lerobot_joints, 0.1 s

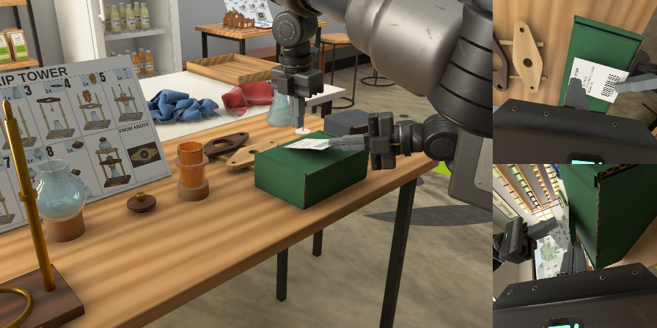R joints 27 33 -82 130 48 -42 -71, 477 -55 109, 84 51 -18, -21 0 -98, 0. L joints 103 -10 -112 63 -68 24 76, 576 -46 135, 0 -9 -100, -100 -1 0, 0. Torso joints 684. Base. Camera -74 674 476, 68 -60 -42, -66 -75 -1
{"right_j1.pos": 27.2, "right_j2.pos": 32.6, "right_j3.pos": -81.7, "right_j4.pos": 130.3, "right_j5.pos": 47.8, "right_j6.pos": -41.8, "right_j7.pos": -70.7, "right_grip.pos": 0, "left_j1.pos": 103.3, "left_j2.pos": -9.6, "left_j3.pos": -112.5, "left_j4.pos": 63.2, "left_j5.pos": -68.5, "left_j6.pos": 24.2, "left_j7.pos": 76.4, "left_grip.pos": 0, "t1.pos": 684.2, "forward.pos": 0.0, "left.pos": 0.0, "turn_left.pos": 0.0}

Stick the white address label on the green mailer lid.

{"right_j1.pos": 26.7, "right_j2.pos": 32.9, "right_j3.pos": -82.0, "right_j4.pos": 129.3, "right_j5.pos": 47.4, "right_j6.pos": -40.3, "right_j7.pos": -70.0, "right_grip.pos": 0, "left_j1.pos": 100.4, "left_j2.pos": -9.7, "left_j3.pos": -113.3, "left_j4.pos": 62.8, "left_j5.pos": -66.9, "left_j6.pos": 21.7, "left_j7.pos": 76.4, "left_grip.pos": 0, "t1.pos": 684.3, "forward.pos": 0.1, "left.pos": 0.0, "turn_left.pos": 0.0}
